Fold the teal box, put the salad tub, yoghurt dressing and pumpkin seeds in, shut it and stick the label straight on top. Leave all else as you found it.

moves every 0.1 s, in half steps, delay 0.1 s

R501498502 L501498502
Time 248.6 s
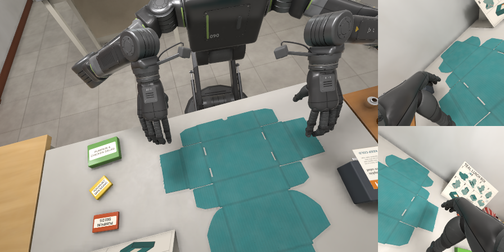C561 R469620321500600500508500400096t515488623i521606624m504606625r487607622l472604602e404610372 L569626324500600500492500600096t515512623i521394624m504394625r487393622l472396602e635605379

R501492502 L501492502
R500480504e500482504 L500480504e493500500
R500464504497500499500e498462513 L500464504497500499500e488494503
R499452505e499448517 L500452504e486480508
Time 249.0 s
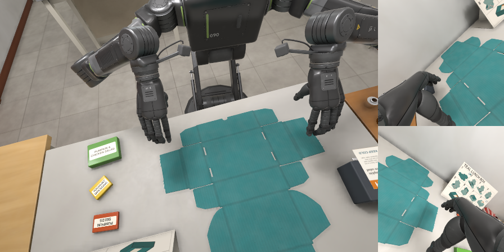C561 R469617321500600500508500400096t515488623i521606624m504606625r487607622l472604602e404609372 L569623324500600500492500600096t515512623i521394624m504394625r487393622l472396602e634605379

R500446504e501444513 L500446504e485470507
R502442503e505442509 L499442503e484466505
R503444501e504444507 L500446500e487466505
R500454500e503452510 L500456500e491468508
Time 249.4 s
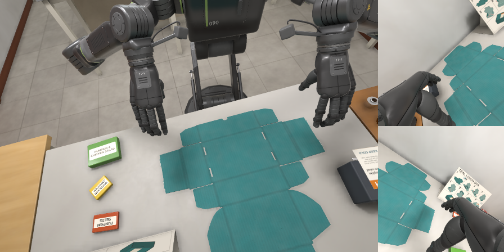C561 R469606322500600499508499400096t515488623i521606624m504606625r487607622l472604602e404597375 L568612324500600499492501600096t515512623i521394624m504394625r487393622l472396602e631599380

R500460500e502454511 L501460502e492468510
R501456502e502452511 L501456502e491466508
R501454502e501450509 L501452502e491464508
R501454502e502452508 L501454502e490466506
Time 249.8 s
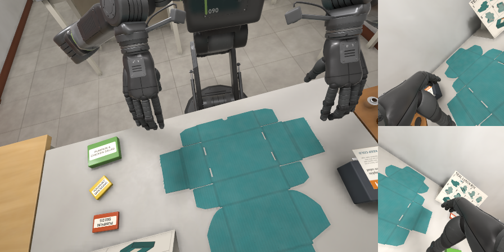C561 R469597322500600499508499400096t515488623i521606624m504606625r487607622l472604602e404587377 L568603324500600499492501600096t515512623i521394624m504394625r487393622l472396602e629592382

R501454502e502450508 L501456502e490466506
R501454502500500500500e501450506 L500456500e490466506
R501456502e501450506 L501458502e489468504
R500460500e501452506 L501460502501500502500e489472504
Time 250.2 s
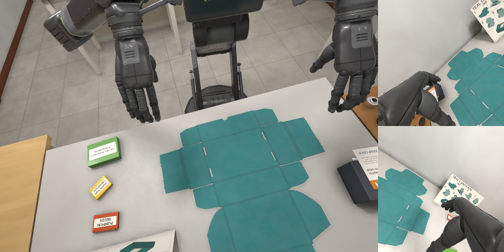C561 R469588321500600499508499400096t515488623i521606624m504606625r487607622l472604602e405576379 L568594324500600499492501600096t515512623i521394624m504394625r487393622l472396602e627585383

R500468500e500458507 L501468502e489478504
R501480502500500500500e499470505 L501480502e489490502
Le490504499
hold
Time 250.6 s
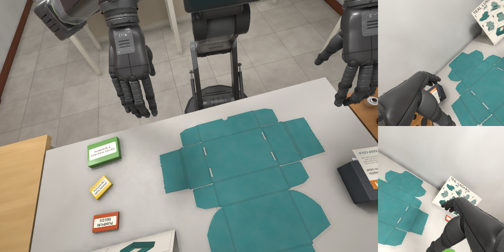C561 R469583321500600500508500400096t515488623i521606624m504606625r487607622l472604602e404568380 L569589324500600500492500600096t515512623i521394624m504394625r487393622l472396602e625580384

R501496502500500500500
L501496502
hold
B499498502
B493488509
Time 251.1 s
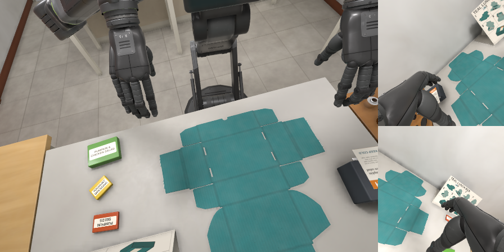C561 R469583321500600500508500400096t515488623i521606624m504606625r487607622l472604602e404568380 L568589324500600500492500600096t515512623i521394624m504394625r487393622l472396602e625581384

R499496503 B486474520
B480463529
B479460531
B481465526
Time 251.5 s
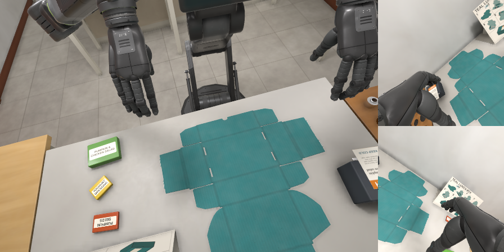C561 R468583323500600500513500401096t515488623i521606624m504606625r487607622l472604602e398568379 L567589330499600500487500599096t515512623i521394624m504394625r487393622l472396602e618581393

B488478516
hold
hold
hold
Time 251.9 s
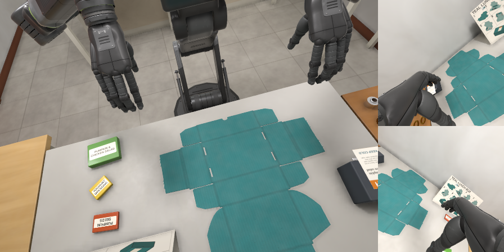C561 R460583326501600500518500402096t515488623i521606624m504606625r487607622l472604602e392568377 L558588338500600499482501598096t515512623i521394624m504394625r487393622l472396602e610582403

hold
hold
hold
hold
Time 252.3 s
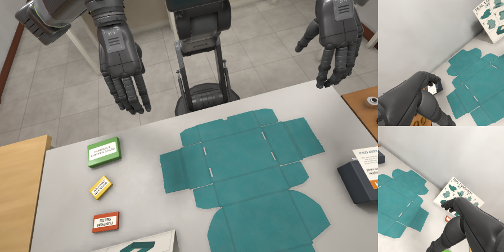C561 R463583324500600500518500402096t515488623i521606624m504606625r487607622l472604602e392568377 L562589337499600500482500598096t515512623i521394624m504394625r487393622l472396602e611581402

hold
hold
hold
hold
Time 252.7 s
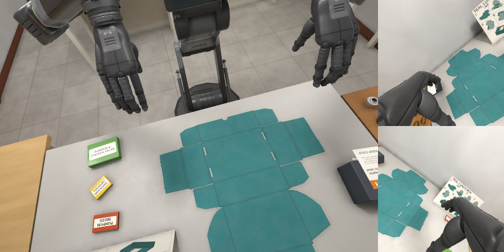C561 R462583325500600500518500402096t515488623i521606624m504606625r487607622l472604602e392568377 L561589337500600500482500598096t515512623i521394624m504394625r487393622l472396602e610581402

Lt517491502i501493497m500497500
Lt548461497i502480490m500484497r499493498l499498499
Lt560431479i504471482m500471491r498479491l496494496
Lt539411459i505469476m500462481r496474486l492488490
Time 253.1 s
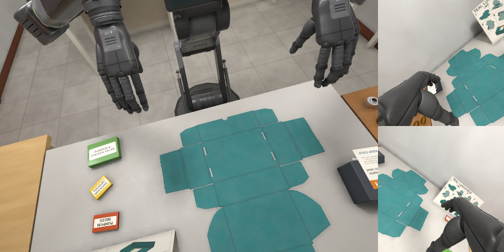C561 R462583325500600500518500402096t515488623i521606624m504606625r487607622l472604602e392568377 L561589337500600500482500598096t534502625i522388622m504389625r487392621l472395602e611581402

Lt500419455m500470481r496472481l490486487
Lt481449469m500484488l492487486
Lt480477487i501495494m501493493r498489489l495491490
Lt489493497
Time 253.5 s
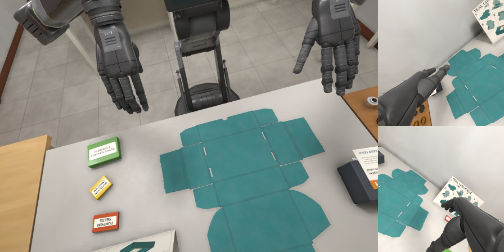C561 R462583325500600500518500402096t515488623i521606624m504606625r487607622l472604602e392568377 L561589337500600500482500598035t568405578i526361602m504350605r483359602l463383592e611581402

Lt494497499
Rt517509502i501507497m500503500r500501500 Lt496498500m500499499r500499499
Rt548539497i502520490m500516497r499508497l499502499
Rt560569479i504529482m500529491r498521491l496506496
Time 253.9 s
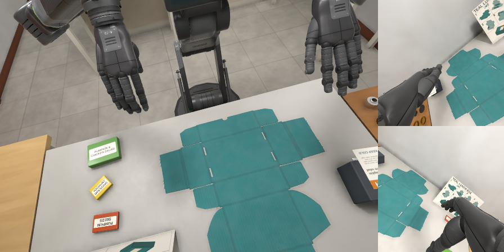C561 R462583325500600500518500402096t518489624i521607624m504607625r487607622l472604602e392568377 L561589337500600500482500598029t556397575i526360601m505347602r482355597l461380589e611581402

Rt539589459i505531476m500538481r496526486l492512490 Lt500499499
Rt500581455m500530481r496527481l491514487
Rt482551469m501516488l492513486
Rt480523487i501505494m501507493r499510491l495509490
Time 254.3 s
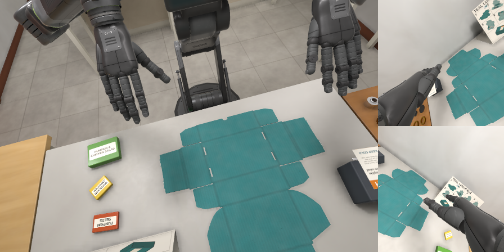C561 R462583325500600500518500402048t578579588i526638603m504646609r484634608l465613596e392568377 L561589337500600500482500598028t556396575i526360601m505347602r482355597l461380589e611581402

Rt489507498r499505495
Rt493504500
R499502503502502499500
R500512504506504499500
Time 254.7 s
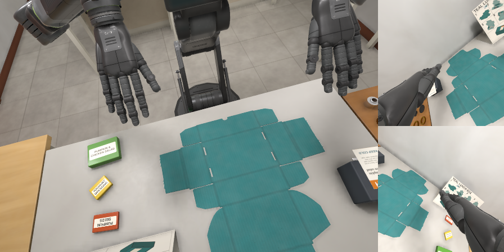C561 R462583325500600500518500402029t558602576i526640601m505653602r482645598l461620589e392568377 L561589337500600500482500598028t556396575i526360601m505347602r482355597l461380589e611581402

R501524509512508497500t500501499
R501538513521512497500t500501498
R500552516529516494500e502510499
R502564522535520493500e502510499
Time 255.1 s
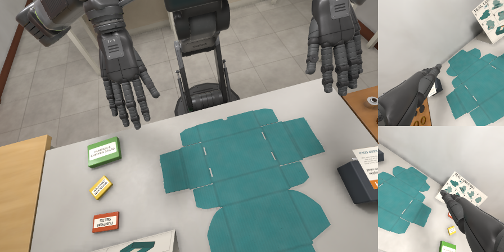C561 R462588326502600509513508401028t556603575i527640601m505653602r482645597l461620589e392569377 L561589337500600500482500598028t556396575i526360601m505347602r482355597l461380589e611581402

R503572528540526492500e503518501
R509576534543530490500e506522499
R515574537546534487500e506524499
R525572541549538485500e508528498
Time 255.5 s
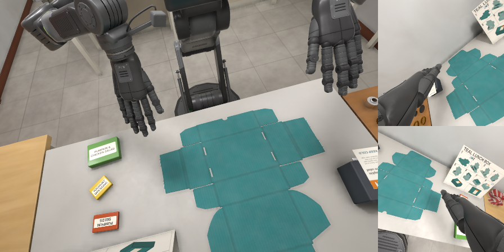C561 R464602332512593535497535406027t555604574i527640601m505653602r482645597l461620589e393572377 L561589337500600500482500598028t556396575i526360601m505347602r482355597l461380589e611581403

R540560544550542479500e510526497
R556548543549546473500e511528498
R572530538549550466500e510534501
R588512534551554460500e512532500
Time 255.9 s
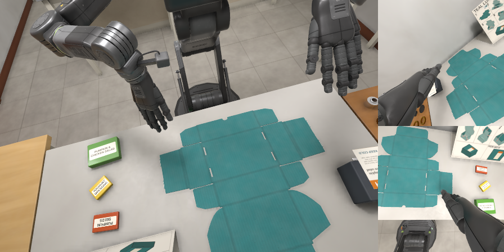C561 R472615342538572558480567429027t555604574i527640601m505653602r482645597l461620589e395578377 L561589337500600500482500598028t556396575i526360601m505347602r482355597l461380589e611581402

R597492526556560457500e513532499
R601474517562564456500e514534501
R599460506571568455500e515538502
R592452494581570456500e514536503
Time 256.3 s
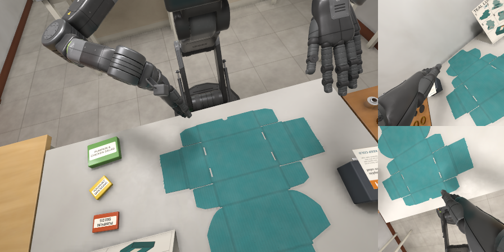C561 R493613347578531554483594471027t555604574i527640601m505653602r482645597l461620589e397585377 L561589337500600500482500598028t556396575i526360601m505347602r482355597l461380589e611581402

R579450480592570459500e513540506
R566448465604570459500e515542510
R553454452614568460500e514544512
R538462440623564461500
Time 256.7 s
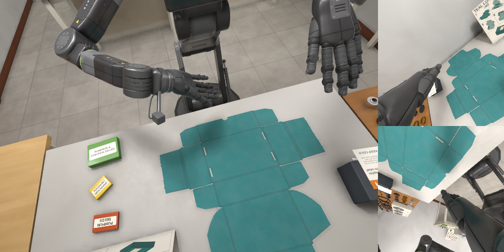C561 R511602342598482511513592536027t555604574i527640601m505653602r482645597l461620589e401593378 L561589337500600500482500598028t556396575i526360601m505347602r482355597l461380589e611581402

R522478428631560461500
R510488415638558457500
R500498402634556455500
R493496395615554454500i500503496
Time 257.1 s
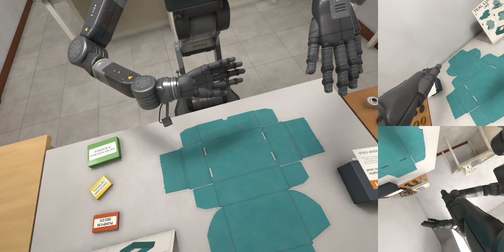C561 R516597324581478446558522578027t555604574i527640601m505653602r482645597l461620589e404602381 L561589337500600500482500598028t556396575i526360601m505347602r482355597l461380589e611581402

R488486395585556459500
R486472399554556470500
R481462406534554482500
R477456416524554490500
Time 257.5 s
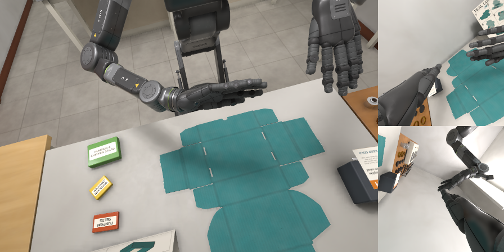C561 R513596301550506414580458544027t555604574i526640601m505653602r482645597l461620589e410608381 L561589337500600500482500598028t556396575i526360601m505347602r482355597l461380589e611581402

R475460427522550494500e536496478
R474470441524546497500e540500481
R473486451528542500500e540498481
R470500457533540501500e537494480
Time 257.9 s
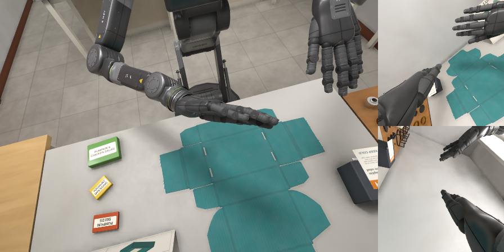C561 R508591285519522404586449505027t555604574i526640601m505653602r482645597l461620589e417607376 L561589337500600500482500598028t556396575i526360601m505347602r482355597l461380589e611581402

R468524463543536498500e535492481
R467550468552534494500
R465578477564534490500
R464596487571534486500e527484484
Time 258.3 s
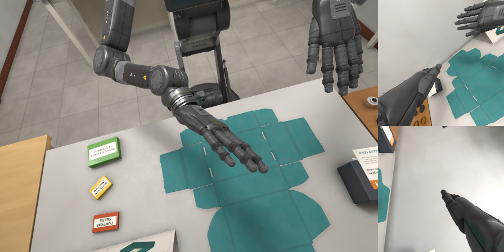C561 R500598277495551414581452467027t555604574i526640601m505653602r482645597l461620589e424605372 L561589337500600500482500598028t556396575i526360601m505347602r482355597l461380589e611581402

R464606498574534484500e523482484
R467604511573534482500e521482485
R472592524570534484500e521486488
R477574532562532486500e518486487
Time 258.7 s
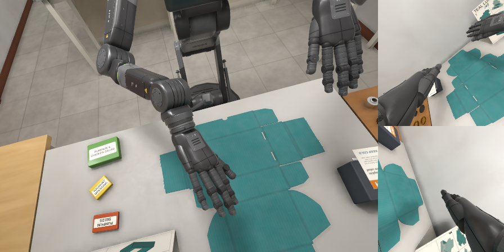C561 R493621277486588454564472428027t555604574i526640601m505653602r482645597l461620589e429602369 L561589337499600500482500598028t556396575i526360601m505347602r482355597l461380589e611581402

R481562535554528489500e514486489
R486546534546524491500e514488492
R487534533540520492500e514488492
R491526531534516494500e513492495
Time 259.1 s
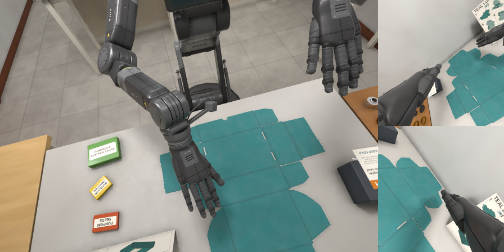C561 R489635285489599495545501411027t555604574i526640601m505653602r482645597l461620589e432600367 L561589337500600500482500598028t556396575i526360601m505347602r482355597l461380589e611581402

R494518525526514496500e510492494
R497510518518510499500
R497506511511506498500
R499500505
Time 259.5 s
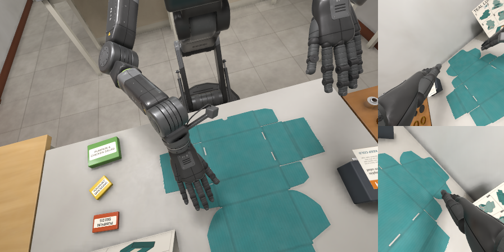C561 R488640291492598516536518408027t555604574i526640601m505653602r482645597l461620589e434598366 L561589337500600500482500598028t556396575i526360601m505347602r482355597l461380589e611582402

hold
hold
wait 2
R498496504
hold
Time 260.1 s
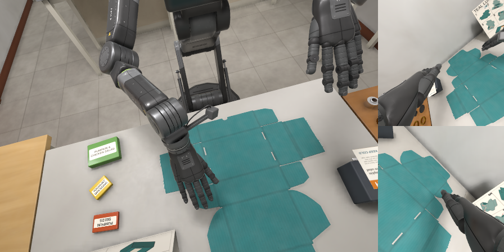C561 R488640291493598518536519408027t555604574i526640601m505653602r482645597l461620589e434598366 L561589337499600500482500598028t556396575i526360601m505347602r482355597l461380589e611581402

hold
hold
R501518495 L505536478507504500500
R504540484 L509572453514508501500
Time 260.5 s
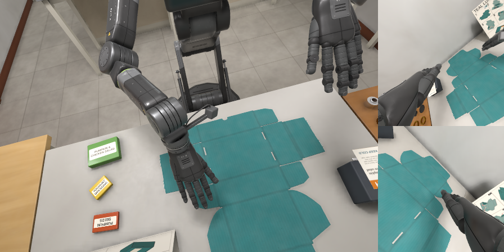C561 R488640291493598518536519408027t555604574i526640601m505653602r482645597l461620589e434598366 L561589337499600500482500598028t556396575i526360601m505347602r482355597l461380589e611581402

R505556478 L513596441517510501500
R504550479 L512592439515510502500
R501530490 L513592441515510502500
L512590442516510500500
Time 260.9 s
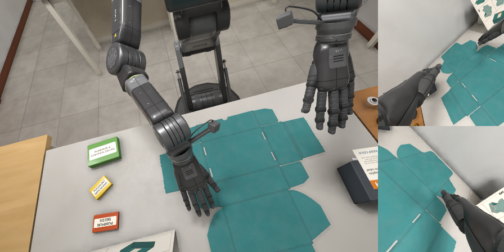C561 R489651287493598518536520409027t555604574i526640601m505653602r482645597l461620589e439599366 L564608325498599513489487599028t556396575i526360601m505347602r482355597l461380589e607587401

L512592442516510500500
L510594443514508501500
L510596447510506501500
L510598454507506500500
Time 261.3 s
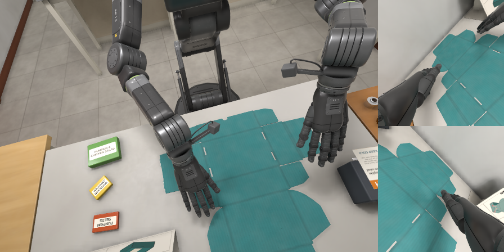C561 R489651287493598518536519408027t555604574i526640601m505653602r482645597l461620589e440600366 L566628313499597525496475597028t556396575i526360601m505347602r482355597l461380589e599590396

L510600462504504500500
L508594470
L504560484
L500522496
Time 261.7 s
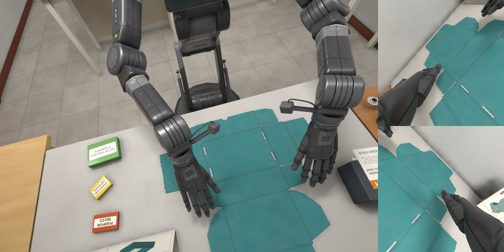C561 R489651287493598518536519408027t555604574i526640601m505653602r482645597l461620589e440600366 L568648306499596529498471596028t556396575i526360601m505347602r482355597l461380589e589594392

hold
hold
hold
R501498502
R503498501
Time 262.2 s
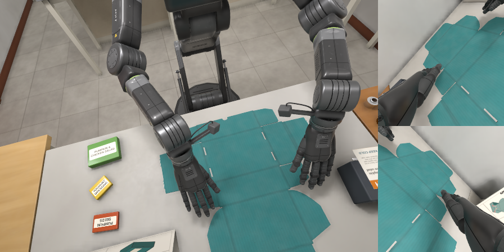C561 R489651287493598518536519408027t555604574i526640601m505653602r482645597l461620589e440600366 L568649305500596528498472596028t556396575i526360601m505347602r482355597l461380589e588595392

L499496503
hold
L499496503
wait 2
R501522502 L501522502
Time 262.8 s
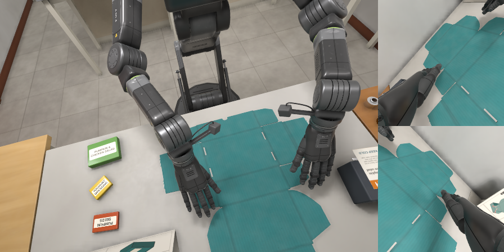C561 R489651287493598518536519408027t555604574i526640601m505653602r482645597l461620589e440600366 L568649305500596528498472596028t556396575i526360601m505347602r482355597l461380589e588595392

R501546502 L501546502e488508500
R502554503 L501554502
R501540502 L500540500
R500532504 L499532503
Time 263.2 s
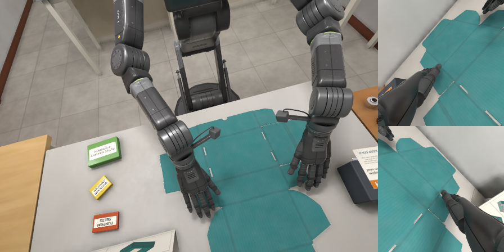C561 R489659287493598518536519409027t555604574i526640601m505653602r482645597l461620589e443601367 L568656305500596528498472596028t556396575i526360601m505347602r482355597l461380589e586597392

R498526504 L500526504
R499516503 L499514503
L499504503
Ri501503496m499499501 Li500497496
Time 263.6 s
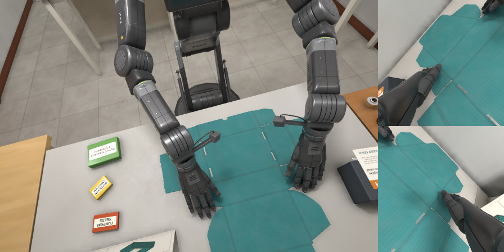C561 R489664287494598517536518408028t555604574i526641601m505654601r482645597l461620589e444603368 L568662305500596527498473596028t556396575i526360601m504346601r482355597l461380589e584598392

Ri501503495 Li500496495
R499502505i501503495 L499500505
R495502526 L494500525i501496494m500501502
R489500548m500499502 L488500547i500498496
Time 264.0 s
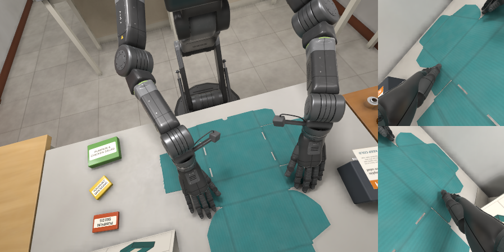C561 R489664287494598516536518408028t555604574i527641600m504654601r482645597l461620589e444603368 L568662305500596527498473596029t556396575i526358600m504346601r482355597l461380589e585599392

R483500561i500502497 L486498562i500500499m500502503
R482500567m500497504e443524525 L486498567i500499498m500504504
R484500566i500502497 L485498565i500500499m500505505
R482500564i500502496m501496504 L486498562i501497496
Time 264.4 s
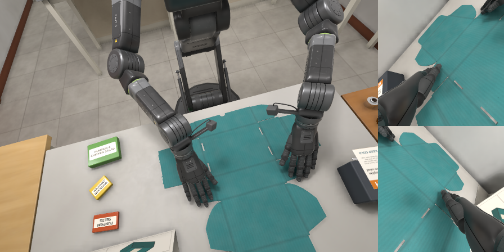C561 R487664297494598516536517408029t555604574i527642599m504655600r482645597l461620589e432610373 L566662316500596526498474596029t556396575i526359601m504345601r482355597l461380588e594604400

R484500563i500502496 L486500562m500502502
R484500563i500502495 L486500562m501502502
R484500563m500497504 L486500562i500497496
R484500563i500501497m500497504 L486498562e528506532
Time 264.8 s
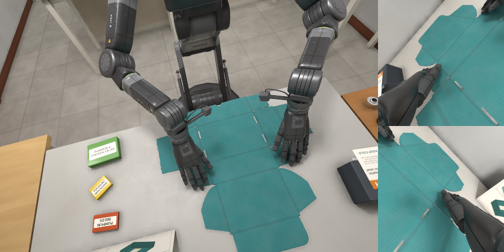C561 R484664309494598516536517408029t555604574i527643598m504654601r482645597l461620589e422614379 L563662328500596526498474596028t556396575i527359601m504346601r482355597l461380588e600608408

R484500563i500501500m500496505 L486498562
R484500563i500500502 L486500562
R483500561 L485500560m500503503
R484500563 L486500562
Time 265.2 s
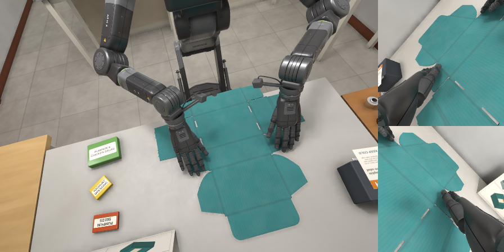C561 R481664321494598516536517408030t555604574i527645596m504654601r482645597l461620588e414616386 L560662340500596526498474596028t556396575i526359601m504347602r482355597l461379588e606609415

R484500563 L485498560
R487498559m501496504e467498522 L487500557m500503504
R489500539 L492500537
R494500517m501496504
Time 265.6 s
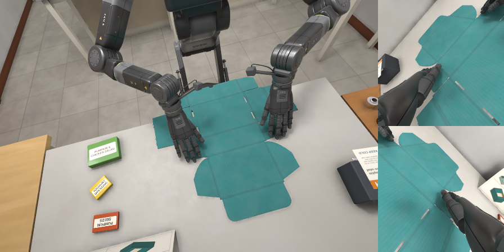C561 R478664333494598516536517408029t555604574i526644597m504654602r482645597l461620588e407617392 L557662352500596527498473596028t556396575i526359601m504347602r482355597l461379588e610611422

Lm501503503
L500500500m501502503
R499496503 L500496500
R501478502503498501500m500497504 L503480493501502502500m501502502
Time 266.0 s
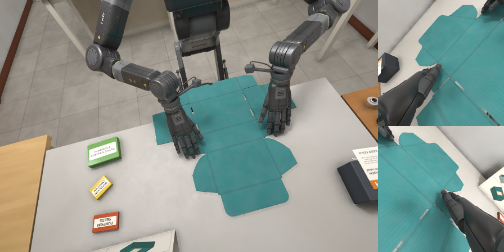C561 R478664335493598517536518408029t555604574i526644597m505653602r482645597l461621588e405617392 L557662354500596527498473596028t556396575i526359601m504347602r482355597l461379588e610611423

R502460503503492501500 L510466485499506503500m501501501
R502462522500480500500m499500500 L524474481491516505500m500499498
R500474551497470499500m500502497l499502497 L535494484486524508500
R500484570496462498500m500503497 L539510488483528510500
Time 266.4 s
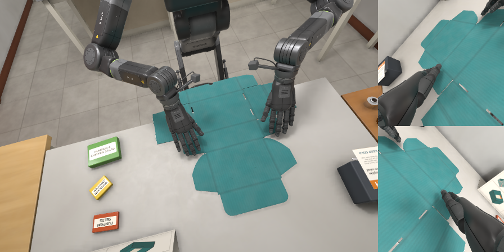C561 R478658337492598517541519411027t555604574i526644597m505650606r482645597l461621588e404615391 L559657351499597525503475597028t556396575i526359601m505348604r482355597l461379588e612609423

R499484573498462497500m500502497 L540512490481530511500l500498497
R498488574498462497500 L542514489480532510500
R498490571498462497500m500501498 L541512487480530510500
R500494570498462497500m500503497 L543514486481530511500l499498497
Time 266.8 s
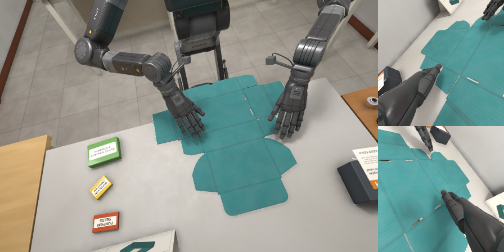C561 R478656351490599512564516425028t555604574i526644597m505652604r482645597l460620588e396612396 L567660348496599513526489596028t556396575i526359601m505347602r482355597l461379588e618606431

R502498566496464493500m500503497 L543514486483530510500
R506508561494464490500 L544514488483530510500
R507518559493466485500m500502498 L541514487480530510500
R510524555494468483500 L543514486480530510500
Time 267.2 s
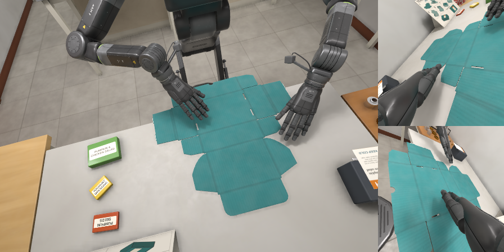C561 R478656365492600506582510444029t555604574i526644597m505654602r482645597l460620588e388609402 L576663345490599502546503589028t556396575i526359601m505347602r482355597l461380588e622603435

R511528554493468481500 L543514486480530510500
R513530553492468479500m500500499 L543514486481532511500
R512530551492468479500m500499501 L540516485482532509500
R510530552493468481500m500498502 L540514485482532509500
